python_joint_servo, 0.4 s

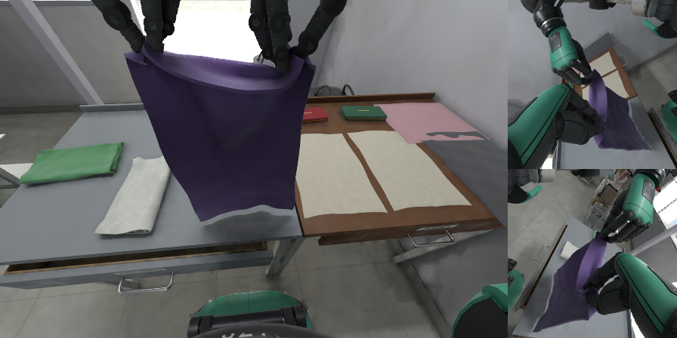R joints 126 54 -77 113 129 -76 -12, 361 -65 1189, 0 3 -100, 17 99 3, 1, tips 11 38 124, 22 52 126, 4 55 125, -13 48 122, -28 49 110. L joints 122 52 -69 110 128 -82 -9, 360 74 1213, 1 -3 -100, -18 98 -3, 0, tips 13 -36 125, 20 -52 126, 4 -50 125, -12 -47 122, -28 -49 109. Torso joints 220. Base. Head -5 42. Camera 148 -7 1264, 63 -6 -78, -9 -100 1
right.servo_j([2.205, 0.937, -1.349, 1.971, 2.257, -1.326, -0.202])
right.gripper.move(0.001)
right.move_thumb(0.011, 0.038, 0.124)
right.move_index(0.022, 0.052, 0.126)
right.move_middle(0.004, 0.055, 0.125)
right.move_ring(-0.013, 0.048, 0.122)
right.move_little(-0.028, 0.049, 0.110)
left.servo_j([2.131, 0.911, -1.199, 1.923, 2.226, -1.428, -0.159])
left.gripper.move(0.000)
left.move_thumb(0.013, -0.036, 0.125)
left.move_index(0.020, -0.052, 0.126)
left.move_middle(0.004, -0.050, 0.125)
left.move_ring(-0.012, -0.047, 0.122)
left.move_little(-0.028, -0.049, 0.109)
torso.move(0.220)
base.move(0.000, 0.000, 0.000)
head.move(-0.087, 0.734)

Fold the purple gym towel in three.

right.servo_j([2.124, 0.925, -1.384, 1.945, 2.190, -1.282, -0.268])
right.gripper.move(0.000)
right.move_thumb(0.018, 0.067, 0.111)
right.move_index(0.019, 0.034, 0.118)
right.move_middle(0.005, 0.046, 0.121)
right.move_ring(-0.012, 0.047, 0.122)
left.servo_j([2.050, 0.908, -1.232, 1.906, 2.159, -1.385, -0.231])
left.move_thumb(0.018, -0.069, 0.111)
left.move_index(0.019, -0.033, 0.118)
left.move_middle(0.005, -0.043, 0.122)
left.move_ring(-0.012, -0.048, 0.122)
left.move_little(-0.027, -0.049, 0.109)
head.move(-0.088, 0.736)
